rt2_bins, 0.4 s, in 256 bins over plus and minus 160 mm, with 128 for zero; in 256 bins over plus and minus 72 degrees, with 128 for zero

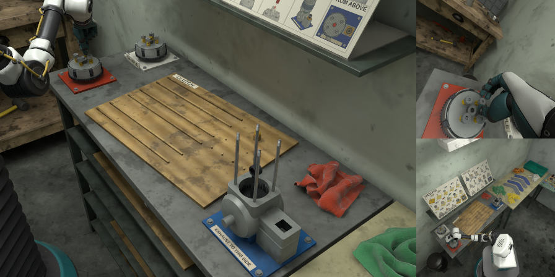R 530 -272 105, 1 -1 -100, 92 39 0, 18, tips 14 30 124, 24 64 126, 6 63 125, -10 40 65, -22 39 58. Base. Camera -761 -871 759, 78 10 -61, 13 -99 0

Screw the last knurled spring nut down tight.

0 128 128 128 127 128 207 207 129 128 129 128 128 128 128 128 128 128 128 128 128 128 128 128 128 128
